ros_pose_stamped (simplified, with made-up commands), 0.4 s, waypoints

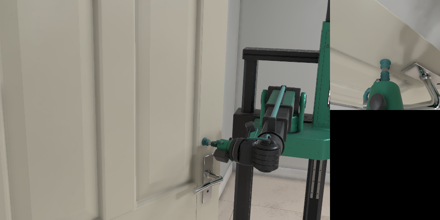R 770 -179 1126, -33 -95 0, -67 23 -71, 0. Camera 1933 86 1521, -92 -30 -25, -32 95 1
pose: {position: {x: 0.7698, y: -0.1786, z: 1.1255}, orientation: {x: 0.158, y: -0.690, z: 0.600, w: 0.374}}
gripper: {position: 0.0000}

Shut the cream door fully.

pose: {position: {x: 0.8096, y: -0.1168, z: 1.1254}, orientation: {x: 0.180, y: -0.684, z: 0.611, w: 0.354}}
